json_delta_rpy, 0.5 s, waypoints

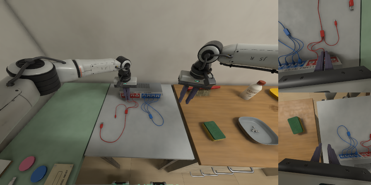R 472 -236 139, 0 0 -100, 26 97 0, 25. L 570 86 41, 0 0 -100, 1 100 0, 5. Base. Head 1 46. Camera 151 1 528, 70 1 -72, 1 -100 0

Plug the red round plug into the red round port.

{"right": {"position": {"x": 0.0, "y": -0.1, "z": -0.1}}, "left": {"position": {"x": 9.0, "y": 0.9, "z": 0.2}, "rotation": {"roll": 0.0, "pitch": -0.5, "yaw": -0.3}, "grip": 0.00}, "base": {"forward": 0.2, "left": 0.0, "turn_left": 0.0}}
